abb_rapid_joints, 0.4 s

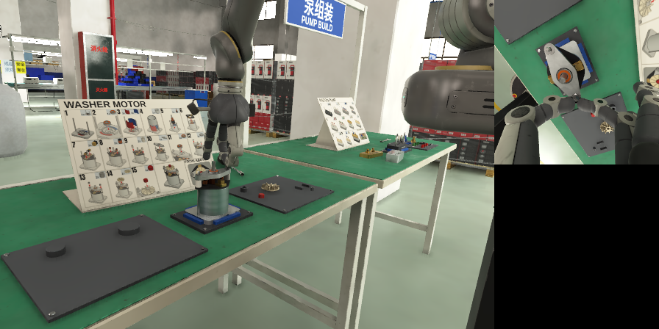R joints -14 42 -24 114 24 35 6, 543 -48 123, 0 0 -100, 68 -74 0, 3, tips 0 -15 158, 30 106 171, 0 11 160, -30 107 170. Torso joints 880. Base. Camera 184 688 328, 37 -90 -24, -92 -39 5
MoveAbsJ [-14.2,42.0,-23.6,114.4,23.5,35.0,5.7], vmax, fine, tool0;
g_MoveTo 2.6;
Set_thumb [0.0,-14.9,158.1];
Set_index [30.3,105.8,170.5];
Set_middle [0.0,11.1,159.9];
Set_ring [-30.3,106.6,170.3];
Set_torso [880.0];
Set_base [0.0,0.0,0.0];

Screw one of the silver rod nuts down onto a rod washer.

MoveAbsJ [-20.0,43.9,-30.6,114.6,31.3,37.5,27.2], vmax, fine, tool0;
g_MoveTo 1.7;
Set_thumb [0.0,-15.9,158.1];
Set_index [30.3,106.6,170.3];
Set_middle [0.0,12.0,159.9];
Set_ring [-30.3,107.2,170.1];
